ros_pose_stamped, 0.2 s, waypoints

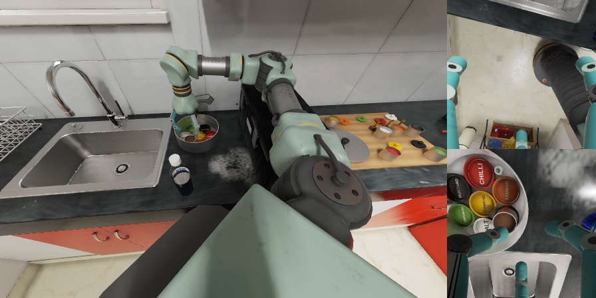R 497 -320 152, 1 0 -100, -34 94 0, 60, tips 0 -28 147, 37 21 146, -37 21 147. L 521 191 436, 0 0 -100, 0 -100 0, 142, tips 0 82 147, 71 -41 147, -71 -41 147. Base. Head -48 48. Camera 79 -60 548, 45 -50 -75, -74 -67 0
right_pose: {position: {x: 0.4968, y: -0.3200, z: 0.1518}, orientation: {x: -0.171, y: 0.985, z: 0.000, w: 0.003}}
right_gripper: {position: 0.0600}
right_thumb: {thumb_x: 0.0000, thumb_y: -0.0282, thumb_z: 0.1466}
right_index: {index_x: 0.0371, index_y: 0.0215, index_z: 0.1462}
right_middle: {middle_x: -0.0374, middle_y: 0.0213, middle_z: 0.1466}
left_pose: {position: {x: 0.5211, y: 0.1913, z: 0.4361}, orientation: {x: -1.000, y: 0.000, z: 0.001, w: 0.000}}
left_gripper: {position: 0.1421}
left_thumb: {thumb_x: 0.0000, thumb_y: 0.0820, thumb_z: 0.1466}
left_index: {index_x: 0.0711, index_y: -0.0410, index_z: 0.1465}
left_middle: {middle_x: -0.0711, middle_y: -0.0410, middle_z: 0.1465}
base: {forward: 0.0000, left: 0.0000, turn_left: 0.000}
head: {pan: -0.836, tilt: 0.837}

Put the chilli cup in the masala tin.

right_pose: {position: {x: 0.4484, y: -0.2915, z: 0.1923}, orientation: {x: -0.188, y: 0.982, z: 0.000, w: 0.002}}
right_gripper: {position: 0.0597}
right_thumb: {thumb_x: 0.0000, thumb_y: -0.0277, thumb_z: 0.1471}
right_index: {index_x: 0.0373, index_y: 0.0217, index_z: 0.1463}
right_middle: {middle_x: -0.0375, middle_y: 0.0214, middle_z: 0.1466}
left_pose: {position: {x: 0.5214, y: 0.1912, z: 0.4360}, orientation: {x: -1.000, y: 0.000, z: 0.001, w: 0.000}}
base: {forward: 0.0001, left: 0.0000, turn_left: 0.000}
